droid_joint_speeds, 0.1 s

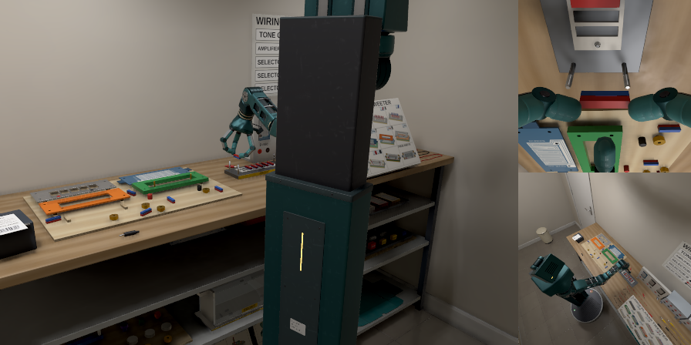R joints -72 46 72 -1 -83 -147, 211 564 87, -33 9 -94, -67 -72 17, 38, tips 0 -31 137, 27 15 137, -18 10 132. Torso joints 665. Base. Camera -967 -484 503, 75 59 -29, 62 -78 2

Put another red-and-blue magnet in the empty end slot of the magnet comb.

[-0.01, 0.00, 0.01, -0.01, -0.01, 0.01, 0.84, 0.000, 0.000, 0.000, 0.000, 0.000, 0.000, 0.000, 0.000, 0.000, 0.000, 0.127, 0.000, 0.00]
